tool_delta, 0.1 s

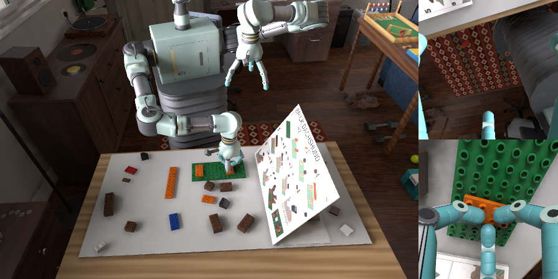R 37 869 760, 0 100 0, 19 0 98, 13, tips 0 -13 133, 13 8 133, -13 7 133. L 119 553 919, 0 100 0, -96 0 -27, 142, tips 0 82 147, 71 -41 147, -71 -41 147. Base. Camera 906, -4 68 73, 100 5 0

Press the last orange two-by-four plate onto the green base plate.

R500500502500500501495t500500498i495498498m504498497 L500500500500500500500
